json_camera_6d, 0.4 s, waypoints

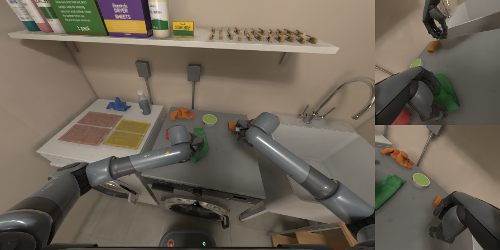R 274 55 671, -1 69 72, 8 -72 69, 28, tips 17 24 124, 26 69 125, 6 69 125, -15 69 121. L 41 136 656, -3 73 69, -64 51 -57, 49, tips 17 -14 123, 27 -80 125, 6 -80 125, -16 -80 121. Base. Head 0 46. Camera 1477, 0 -70 -72
{"right": {"position": [0.274, 0.055, 0.671], "rotation": [-0.997, -0.063, 0.045, 0.077, -0.717, 0.693], "gripper": 0.028, "thumb": [0.017, 0.024, 0.124], "index": [0.026, 0.069, 0.125], "middle": [0.006, 0.069, 0.125], "ring": [-0.015, 0.069, 0.121]}, "left": {"position": [0.041, 0.136, 0.656], "rotation": [0.765, 0.458, -0.453, -0.643, 0.511, -0.570], "gripper": 0.049, "thumb": [0.017, -0.014, 0.123], "index": [0.027, -0.080, 0.125], "middle": [0.006, -0.080, 0.125], "ring": [-0.016, -0.080, 0.121]}, "base": [0.000, 0.000, 0.000], "head": [0.001, 0.799]}

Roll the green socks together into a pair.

{"right": {"position": [0.274, 0.055, 0.671], "rotation": [-0.997, -0.063, 0.045, 0.077, -0.717, 0.693], "gripper": 0.028, "thumb": [0.017, 0.024, 0.124], "index": [0.025, 0.069, 0.125], "middle": [0.006, 0.069, 0.125], "ring": [-0.015, 0.070, 0.121]}, "left": {"position": [0.034, 0.154, 0.658], "rotation": [0.744, 0.476, -0.469, -0.668, 0.551, -0.501], "gripper": 0.050, "thumb": [0.017, -0.014, 0.123], "index": [0.027, -0.080, 0.125], "middle": [0.006, -0.080, 0.125], "ring": [-0.016, -0.080, 0.121]}, "base": [0.000, 0.000, 0.000], "head": [0.001, 0.799]}
